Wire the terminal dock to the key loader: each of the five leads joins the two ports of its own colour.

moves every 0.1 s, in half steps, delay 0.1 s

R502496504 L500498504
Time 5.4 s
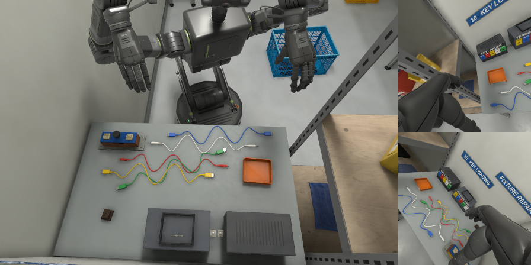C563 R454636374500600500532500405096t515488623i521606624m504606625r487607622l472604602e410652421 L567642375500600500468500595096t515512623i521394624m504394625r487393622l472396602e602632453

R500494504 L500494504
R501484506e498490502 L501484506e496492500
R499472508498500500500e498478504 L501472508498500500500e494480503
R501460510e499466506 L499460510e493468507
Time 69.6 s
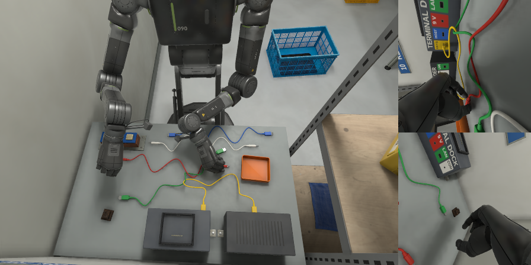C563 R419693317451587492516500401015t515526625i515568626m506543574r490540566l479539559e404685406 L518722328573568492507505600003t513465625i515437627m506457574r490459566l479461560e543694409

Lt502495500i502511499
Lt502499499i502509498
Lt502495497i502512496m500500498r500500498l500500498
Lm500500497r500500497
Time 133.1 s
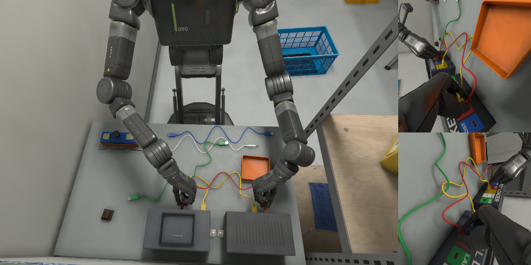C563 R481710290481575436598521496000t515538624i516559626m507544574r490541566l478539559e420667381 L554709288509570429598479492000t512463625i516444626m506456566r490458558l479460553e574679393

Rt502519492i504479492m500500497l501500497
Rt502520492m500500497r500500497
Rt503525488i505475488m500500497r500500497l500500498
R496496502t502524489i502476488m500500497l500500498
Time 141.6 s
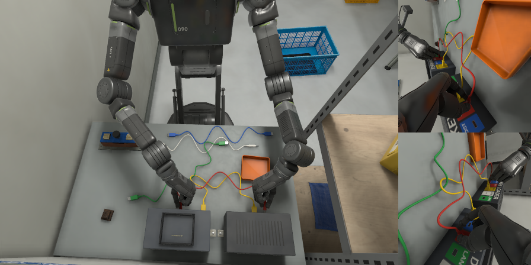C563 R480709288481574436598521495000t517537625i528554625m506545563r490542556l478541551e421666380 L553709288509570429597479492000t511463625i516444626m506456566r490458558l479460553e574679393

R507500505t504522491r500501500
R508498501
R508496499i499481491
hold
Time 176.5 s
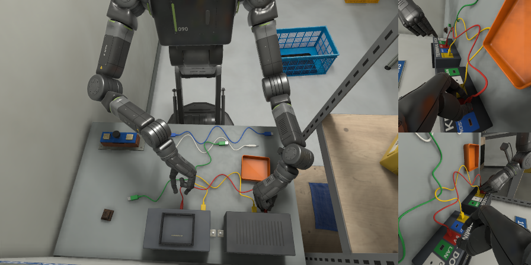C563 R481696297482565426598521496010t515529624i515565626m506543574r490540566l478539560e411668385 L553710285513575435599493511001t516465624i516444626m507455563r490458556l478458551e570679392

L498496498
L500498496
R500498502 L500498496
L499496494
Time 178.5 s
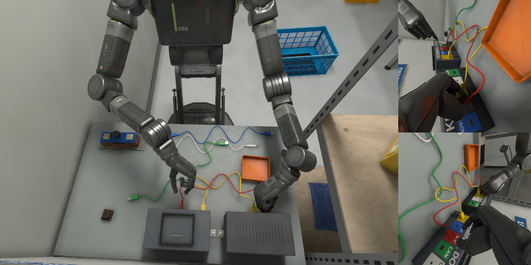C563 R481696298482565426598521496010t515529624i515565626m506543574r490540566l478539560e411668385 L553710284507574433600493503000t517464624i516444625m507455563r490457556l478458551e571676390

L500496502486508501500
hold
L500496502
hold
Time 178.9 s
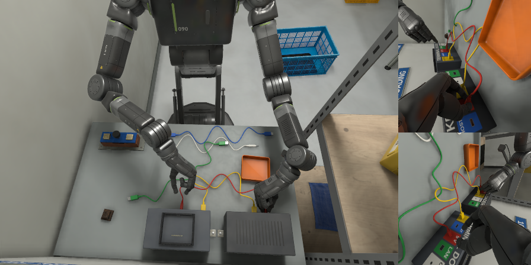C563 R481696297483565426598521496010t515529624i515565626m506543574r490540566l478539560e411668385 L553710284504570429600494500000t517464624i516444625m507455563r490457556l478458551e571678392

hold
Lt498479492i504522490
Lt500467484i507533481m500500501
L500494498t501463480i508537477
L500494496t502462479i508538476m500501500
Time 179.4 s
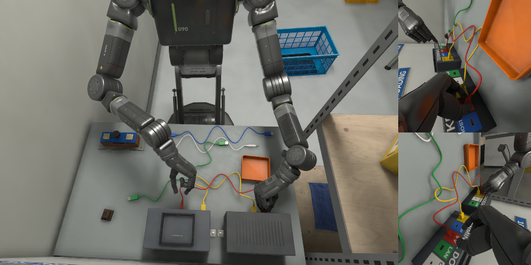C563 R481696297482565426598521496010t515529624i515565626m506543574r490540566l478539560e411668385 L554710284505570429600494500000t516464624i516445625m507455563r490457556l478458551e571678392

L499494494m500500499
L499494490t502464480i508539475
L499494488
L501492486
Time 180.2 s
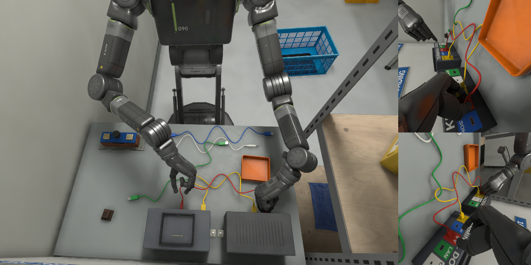C563 R481696298482565426598521496010t515529624i515565626m506543574r490540566l478539560e411667385 L554710282505570429600494500000t516462623i517444625m507455563r490457556l478458551e571676390

hold
Lt504464480
hold
hold
L499494490t503467483i507536479
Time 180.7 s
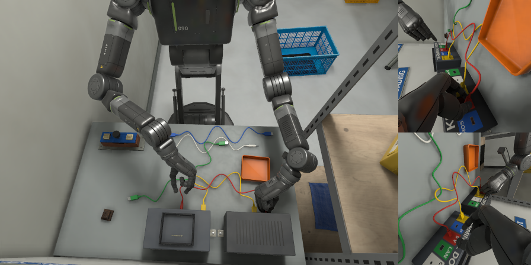C563 R481696298483565426598521496010t515529624i515565626m506543574r490540566l478539560e411667385 L554710282505570429600493500000t517462623i517444626m507455563r490457556l478458551e571676389

L500494496t502469485i506534481
L498496500t502471486i506532482
L498498502t501472487i506531484
L498498504t501472487i505530484
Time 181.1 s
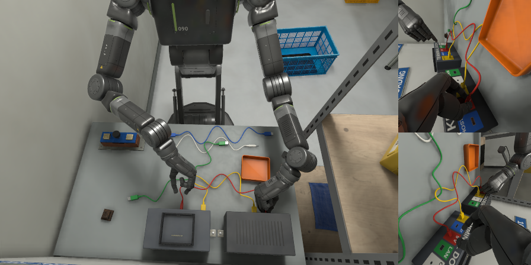C563 R481696297482565426598521496010t515529624i515565626m506543574r490540566l478539560e411668385 L553710283505570429600493500000t517463624i516444625m507455563r490457556l478458551e571677390

L499498506t501473488
Li506529485
Lt502474488
hold
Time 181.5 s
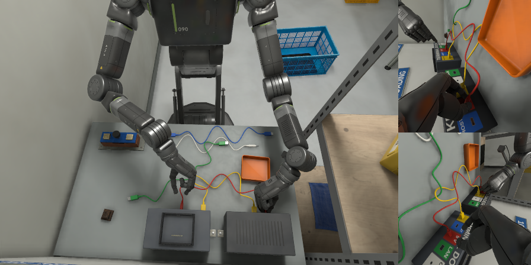C563 R481696297482565426598521496010t515529624i515565626m506543574r490540566l478539560e411668385 L554710283505569428600493500000t516463624i516444626m507455563r490457556l478458551e571678391

Li506528486
hold
Lt501486495i502515494
Lt501500500i500501500
L500496502t500501500i500499500
Lt500501500i500499500
L502496502t500501499i500498499
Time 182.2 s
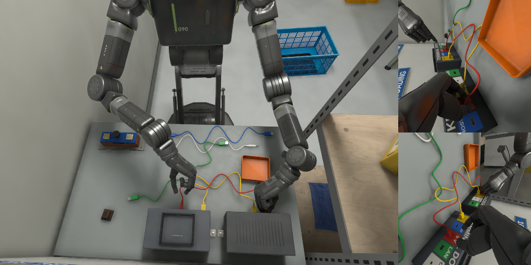C563 R481696298482565426598521496010t515529624i515565626m506543574r490540566l478539560e411668385 L554710283505569428600493500002t516466624i516442626m507455563r490457556l478458551e571678391

Lt500502499i500498499
L502492504t500504500i500497500
L501488506t500502501i499497500
L501480510t500501500i499499500
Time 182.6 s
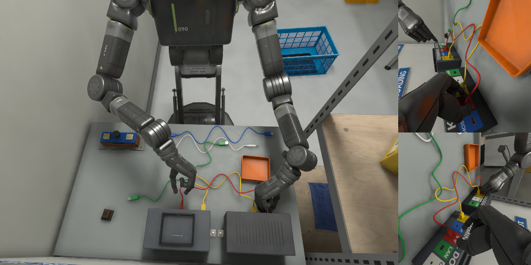C563 R481696297482565426598521496010t515529624i515565626m506543574r490540566l478539560e411668385 L554709283505569428600493500007t516469624i516439626m507455563r490457556l478458551e572678391

L499474514i500499500m500500502r500501502l500501501
L499474514t499500500m500501505r500502503l500502504
Lm500503506r500503505l500501503
Lm500500505r500501506l501501505
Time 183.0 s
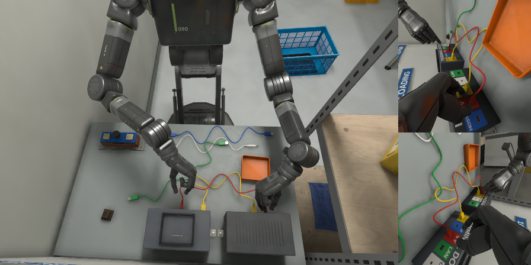C563 R481696298482565426598521496010t515529624i515565626m506543574r490540566l478539560e411668385 L554705285505569428600493500007t515469624i516437626m507456567r490459559l478460554e573679393

Lm500500502r500500504
Lm500500502r500499503l500500503
R498498502t500497500i500502500 L499494506t500504501i499497500m499500502r500500502l500500502
R490500503500508498500 L495482531i499496500r500500502l500500502
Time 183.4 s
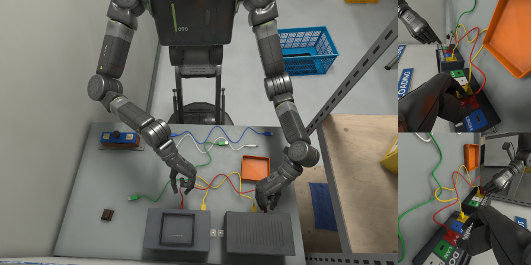C563 R481696297482565426598521496010t515529624i515565626m506543574r490540566l478539560e411668385 L554705285505569428600493500007t515469624i516437626m507457570r490459564l478460558e573679393

R480504502500516496500 L490470559500496500500m500500502
R470510503497524494500 L481468584500486502500m500500502r500501501e505554570
R466512501497528494500 L469478592500474504500m500500502
R462512502497532492500 L462492580500464504500m500500502l501501501
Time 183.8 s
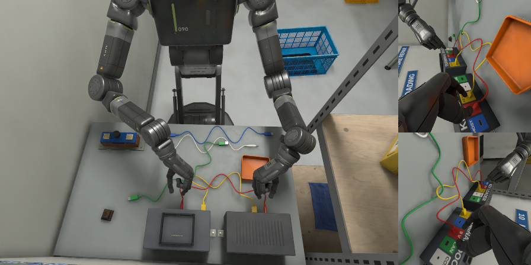C563 R476698298475565429597518482013t515527625i515566626m506544574r490540566l478539560e410671387 L551701299510570429599494509012t515472625i515434626m506456572r490460566l478460559e574688405

R462512500497532492500 L460502562498460504500m500500502
R462516500497532492500 L461510552498458504500
R464514498497532492500 L463512550500458504500e453538555
R464514500499534494500 L463512550500458504500e465530550
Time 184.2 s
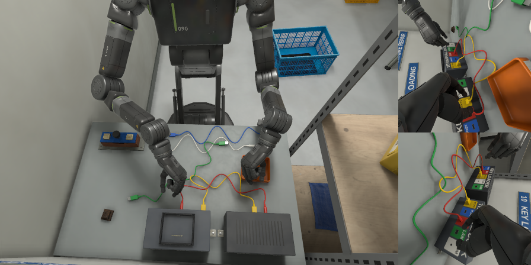C563 R469701297464566434592513462013t515527625i515566626m506544574r490540566l478539560e410675391 L545702310527570434594497535012t515473625i515433626m506456574r490460566l479461560e567697417

R464512500499532494500 L465510550500458502500e478522544
R464512500497532494500 L465512550498458502500e482518542
R464512500497532492500 L465512548498458504500e478514536
R464512500497532492500 L463512548498458504500e475512531
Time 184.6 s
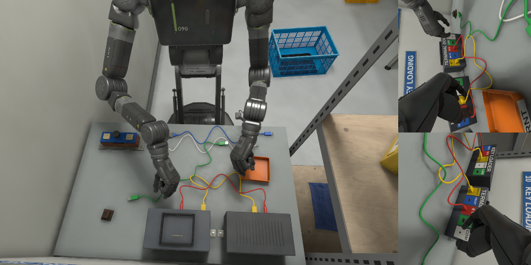C563 R461704297453567443582508443013t515527625i515566626m506544574r490540566l478539560e412679394 L539705320542570443581499559013t515473625i515433626m506456574r490460566l479461560e563700425

R462512500497532492500 L465512548500458504500e474510523
R462512500497532494500 L465510550500458504500e474508517
R462514500497532494500 L465512550498456504500e475506513
R464512498497532494500 L467512548498456504500e476504504
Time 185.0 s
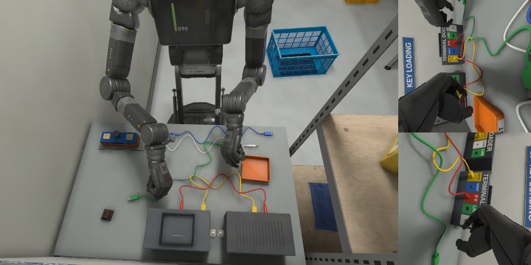C563 R454707298446569453568503427013t515527625i515566626m506544574r490540566l478539560e414682397 L532707329554572457561501579013t515473625i515433626m506456574r490460566l479461560e558702429

R464512498499532492500 L467512548498456504500e478502496
R462512498499532492500 L467510548500458504500e479500488
R462514500497532492500 L467510548500458504500e480496482
R462512500497532494500 L468512545500458504500e472496483
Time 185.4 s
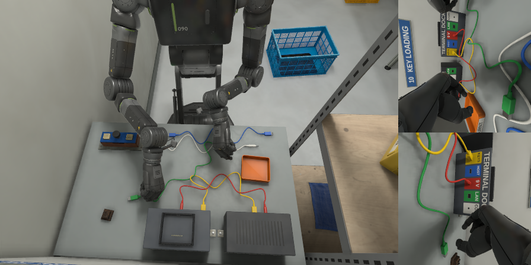C563 R446710297441572464551500414013t515527625i515566626m506544574r490540566l478539560e416684398 L526710339563573473537503593013t515473625i515433626m506456574r490460566l479461560e554702428

R462512500497534494500 L469512547500456504500e453500495
R462512498499532494500 L469512547500456504500e440502504
R466512500499530494500 L467512548500458504500e444500502
R470508499497526494500 L472510541500464502500e465496492
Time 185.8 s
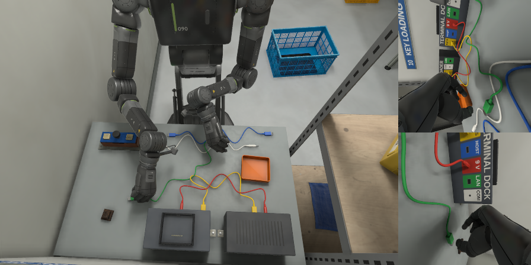C563 R438713297437574476532497405013t515527625i515566626m506544574r490540566l478539560e419685397 L520713348566575491509504600013t515473625i515433626m506456574r490460566l479461560e545702428

R478506500498520496500 L479506532500472502500e482494484
R488504499 L490502519500484502500e493494487
R498500500500504500500
hold
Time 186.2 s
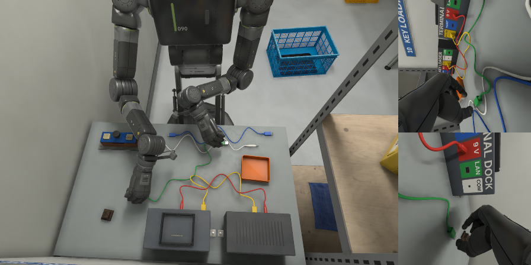C563 R435714297437575481523496403013t515527625i515566626m506544574r490540566l478539560e421685397 L517714353565576499496504600013t515473625i515433626m506456574r490460566l479461560e542701426

L502498502500500500500
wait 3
R504496500 L504500500
hold
hold
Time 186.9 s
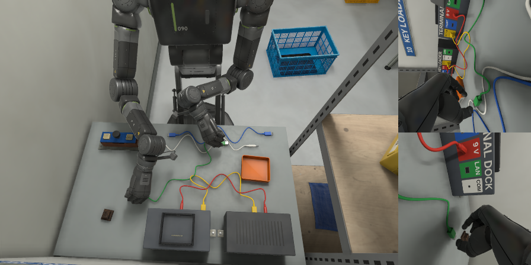C563 R436714297437575482523496403013t515527625i515566626m506544574r490540566l478539560e421685397 L518714353566576499496504600013t515473625i515433626m506456574r490460566l479461560e542701426

hold
R500516504498498504500 L504518502500502496500
R501534506499498506500 L504538502499502492500
R501544508499498506500 L504546502
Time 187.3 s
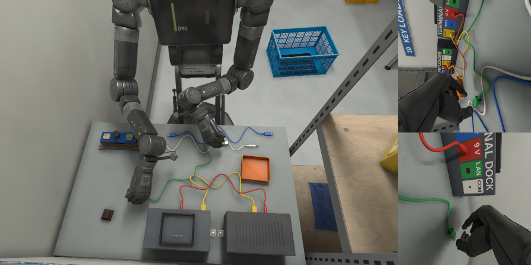C563 R435717297435574481524496403013t515527625i515566626m506544574r490540566l478539560e421685398 L518717353567574499497504600013t515473625i515433626m506456574r490460566l479461560e543701426

R502532504 L502534502
R502518502 L502518502
hold
Lt502501500
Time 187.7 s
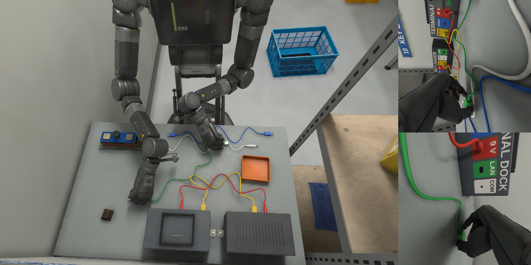C563 R436721298435573480524495403013t514527624i515566626m506544574r490540566l478539560e422686399 L518721353568573498497505600012t513472624i515433626m506456574r490460566l479461560e543702428

hold
Lt503502500
Rt502506500i501494500 L504502500t503495500i501506500
R498500500 L504500500t502496500
R498498500i500494500 L504498498i500506500
Rt501506500i500493500 Lt502494500i501507500
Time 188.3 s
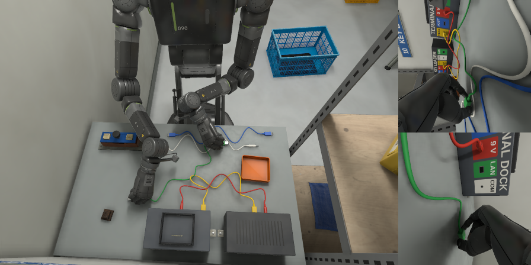C563 R436721298435573480524496403007t514530625i516561626m506544574r490540566l478539560e422686399 L518721353568573499497505600008t513470624i515438626m506456574r490460566l479461560e543702427

Rt501505500i500494500 Li501507499
Rt501502499i500497499 Lt502495500i501507500
Rt502506498i501494498m500500499r500500499l501500499 Lt502496499i501506498
Rt502510497i502490496m500500497r500500497l501500497 Lt502492497i501510496m500500498r500499498l500499498
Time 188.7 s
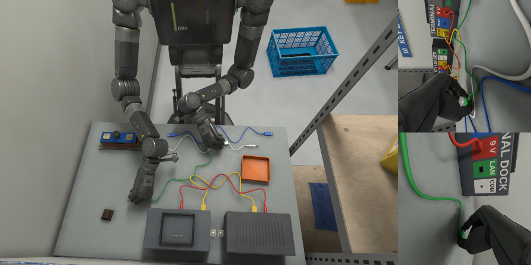C563 R436721298435573480524496403005t514531625i516559626m506544574r490540566l478539560e422686399 L518721352568573499497505600005t513469625i516441627m506456574r490460566l479461560e543702427

Rt502508498i501494498 Lt502487496i502513495m500500497r500500497l500500497
Rt502506498i501495498m500500497r500500497 Ll501500497
R502494502m500500497r500500497l500500498 L502496502t503488497i502510497m500500497r500500497l501500497
R502488502m500500497l500501498 L502490502t503488496i502511496m500500497r500500497
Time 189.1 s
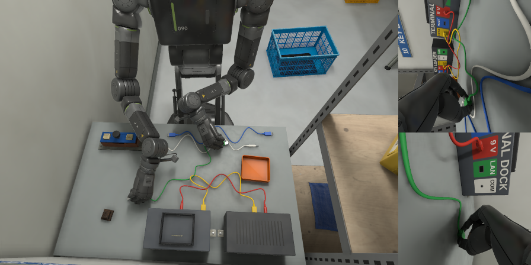C563 R435721298435573480524496403005t514531624i516558625m506544570r490540562l479539557e422686399 L519721352568573499497505600004t514468624i516442626m506456571r490460563l479461556e544702427

R502478500t501506499m500500497r500501498 L502480502t502489497i501510497m500500497l500500498
R500470500 L500470500t501493498i501506498m500500497r500500497l500500498
R500464500 L500466500t501494498i501505498m500500497r500499498l500499498e500496484
R500464502 L500466502t501494499m500500497e506496479
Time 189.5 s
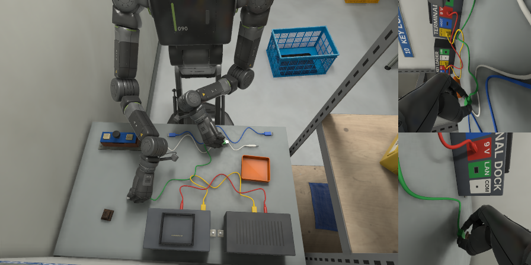C563 R435717298435573480524496403005t515531624i516558625m506544568r490541561l479540555e421686398 L518717352568573499497505600004t514468624i516442626m506456567r490460559l479460554e543701426

R502472502 L502474502m500500499r499498499e508496481
R502484502 L500484502r499499500
hold
hold
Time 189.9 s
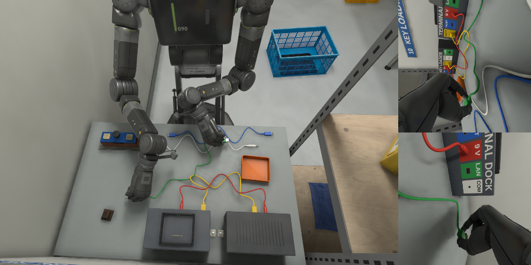C563 R435713298435573480524496403005t514531624i516558625m506544568r490541561l479540555e421685397 L518714352568573499497505600005t514468625i516442626m506456566r490459559l479460553e544701424

L502498502
R502496504500498500500t501508498i501494498r500501499l500500499 L502496500500502500500t501492498i501508498l500500501
R511490507500492500500t501512497i501489497m500500498r500501498l500501498 L503488492500512500500t501488496i501512496l500499500
R517484512500484500500t502514496i502488496m500500497r500501497 L504478479500522500500t502486496i502514496m500500498r500499498l500499499
R526476517500476500500t501514496i502487496l500501498e469500511 L507468469500534500500i502514495l500499498
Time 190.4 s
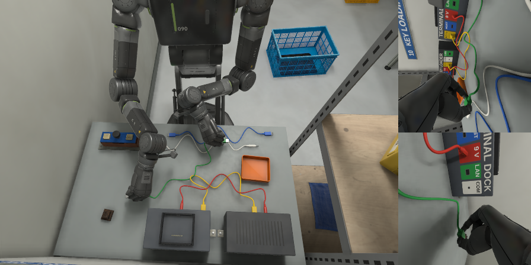C563 R437712298436573477529496404004t514532624i516558626m506544566r490542559l478541553e419685398 L519712350568573494504504600004t514468624i516442626m507456566r490458559l478459553e546701423

R530472521500470500500m500501497r500501498l500501498 L508462465500540500500m500499497r500499498
R532470521500466500500r500501498 L510462463500542500500r500499498
R534472519500466500500 L510466461500542500500t502484495i503515494l500500499
R534478517500466500500 L510472457500542502500t502481494i503518493
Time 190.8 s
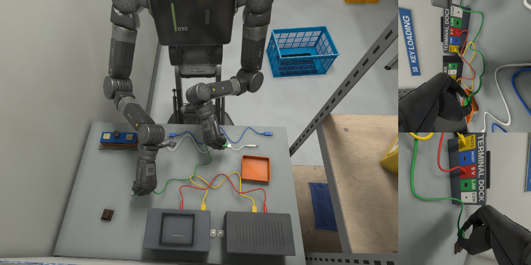C563 R443707301442573464548496412004t514532624i516558626m506545563r490543557l478542551e413685401 L520705342564573477530504595004t514468624i516443626m507455563r490457556l478458552e555699419

R536482514500466500500 L510480457500542502500t502478493i503520492
R535486512500466500500 L509486455500542502500t503476491i504523490
R537488510500468498500 L511492455500542500500t504474489i505525488
R537490508500468498500 L511494453500544500500t504472488i505528486e568474479
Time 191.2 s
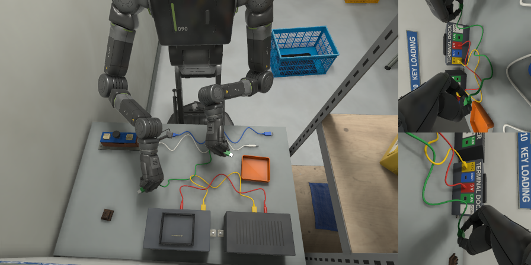C563 R450705303451573452566496425004t514532624i516558626m506545563r490543556l478542551e408684402 L521703333555573460555503583003t513467624i516442626m507455563r490457556l478458551e565697416

R537492508502466500500 L513496452500542502500
R537492506500466500500 L513496450500542502500i505528486
R537492506500466500500 L511498453500542502500t506473489
R537492506500466498500 L511496453500544502500
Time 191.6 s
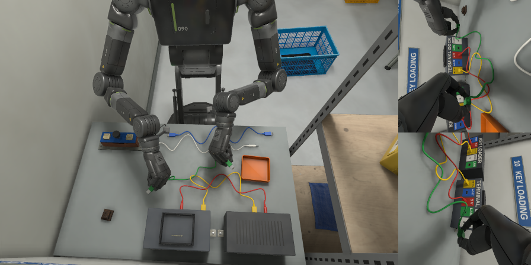C563 R458704304463573443581496442004t514532624i516558626m506545563r490543556l478542551e404681401 L523702322542574447576504565002t511466624i517443626m507455563r490457556l478458551e577691411

R535492506500466498500 L511498453500544502500
R537492506500466500500 L513496450500542502500
R535494506500468500500 L511496451500542500500t509472489
R534496502500466500500 L511496451500542500500
